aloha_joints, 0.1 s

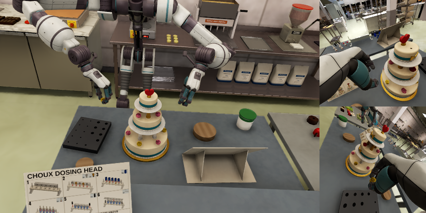R joints 125 48 -122 111 89 -30 2, 663 -96 259, 1 0 -100, 50 87 0, 16, tips 22 40 153, 30 77 154, 5 77 154. L joints 42 59 -14 117 60 -69 40, 668 323 309, 2 -35 -94, -100 -2 -1, 38, tips 21 -29 153, 30 -88 154, 6 -87 154. Torso joints 492. Base. Camera 1684 205 1021, -79 1 -61, -5 100 8
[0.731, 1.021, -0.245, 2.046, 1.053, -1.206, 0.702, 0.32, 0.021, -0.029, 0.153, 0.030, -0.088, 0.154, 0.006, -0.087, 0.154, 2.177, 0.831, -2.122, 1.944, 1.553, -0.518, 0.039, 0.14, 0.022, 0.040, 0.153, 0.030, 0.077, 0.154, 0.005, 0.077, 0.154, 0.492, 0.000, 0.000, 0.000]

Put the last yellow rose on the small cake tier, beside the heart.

[0.732, 1.021, -0.245, 2.046, 1.053, -1.206, 0.702, 0.32, 0.021, -0.029, 0.153, 0.030, -0.088, 0.154, 0.006, -0.087, 0.154, 2.150, 0.785, -2.024, 1.887, 1.783, -0.596, -0.253, 0.01, 0.022, 0.050, 0.150, 0.030, 0.070, 0.152, 0.006, 0.073, 0.153, 0.492, 0.000, 0.000, 0.000]
